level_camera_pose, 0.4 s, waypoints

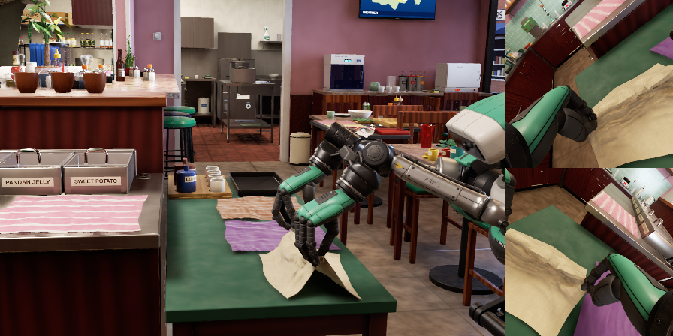R 101 359 1242, -1 100 -8, -99 -2 -13, 0, tips 11 49 117, 20 40 121, 4 62 123, -12 47 122, -28 86 110. L 117 359 1041, -4 100 4, 99 4 14, 0, tips 16 -32 123, 20 -45 124, 3 -44 124, -13 -47 122, -28 -49 109. Base. Camera 432, 0 18 98, 100 -2 0
R525590561499600492401498487000t500500500i500500500m500500500r500500500l500500500 L529590510496600504599504514000t500500500i500500500m500500500r500500500l500500500 B500500500

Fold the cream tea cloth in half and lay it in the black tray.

R525584561t507513493i498488493m500496498r500501500l500501500 L529584510497600504599503514000t503470486i498517492m502506496r500499500
